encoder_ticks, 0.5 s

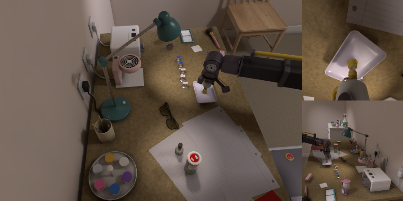R joints -64 83 129 117 0 -83 16, 362 650 776, 0 0 -100, -75 66 0, 0. Torso joints 556. Camera -237 925 1555, 59 -2 -81, -7 -100 -2
1315,2994,129,117,2047,1104,2227,0,556

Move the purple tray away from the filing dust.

1312,2972,130,118,2048,1126,2230,0,556
